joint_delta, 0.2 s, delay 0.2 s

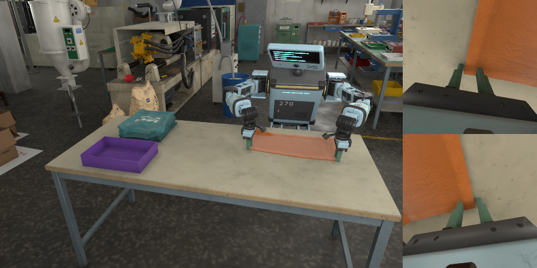R joints 126 32 -95 67 97 -91 -45, 627 -243 20, -10 2 -99, 98 -16 -10, 31. L joints 127 22 -97 53 99 -91 -59, 661 217 20, -10 -1 -99, -99 -1 10, 30. Torso joints 296. Base. Camera 2094 -105 788, -87 -25 -43, -26 96 -3

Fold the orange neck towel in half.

R495502500503497504501500 L495501500504497504502500
